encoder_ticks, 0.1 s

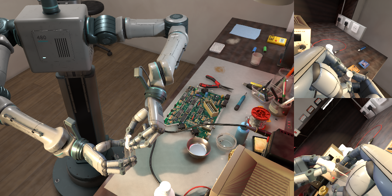R joints 67 2 101 61 -4 -9 -16, 605 289 109, -21 98 -1, 98 21 -1, 42, tips 15 18 121, 23 76 123, 6 76 123, -8 32 78, -18 32 70. L joints 151 85 31 110 81 35 -114, 602 297 154, 37 -73 -58, -88 -48 5, 14, tips 15 -30 121, 23 -57 122, 6 -62 123, -8 -29 64, -17 -31 56. Torso joints 732. Camera 1054 306 694, -76 6 -65, 7 100 0
2812,2068,3193,2737,2003,1941,1865,42,15,18,121,23,76,123,6,76,123,-8,32,78,-18,32,70,3768,3015,2396,3298,2969,2442,748,14,15,-30,121,23,-57,122,6,-62,123,-8,-29,64,-17,-31,56,732

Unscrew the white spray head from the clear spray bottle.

2805,2070,3199,2740,2003,1941,1861,43,15,19,121,23,76,123,6,76,123,-8,32,77,-18,32,70,3767,3016,2396,3297,2972,2440,747,0,16,-46,116,23,-52,121,6,-54,120,-8,-29,63,-17,-31,57,732
